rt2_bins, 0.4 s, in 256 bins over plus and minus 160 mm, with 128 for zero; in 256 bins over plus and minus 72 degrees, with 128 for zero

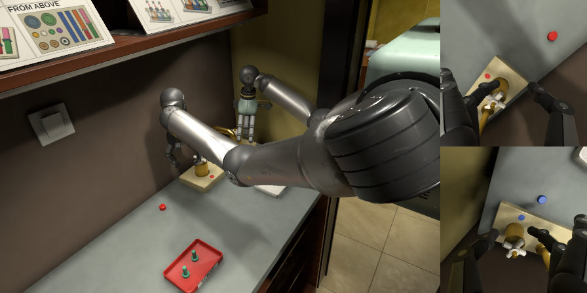R 674 -241 110, 8 3 -100, -54 84 -2, 50, tips 0 -35 145, 23 99 132, 0 32 146, -23 99 132. L 686 85 123, -2 -2 -100, 74 67 -3, 48, tips 0 34 145, 23 -101 131, 0 -32 147, -23 -98 134. Base. Camera 13 564 664, 62 -60 -51, -73 -68 -9

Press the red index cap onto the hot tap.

0 83 152 91 128 131 117 155 128 128 128 128 130 126 128 128 128 128 129 127 131 203 82 129 127 119 156 128 128 128 128 129 129 128 128 128 128 125 126 128 128 128
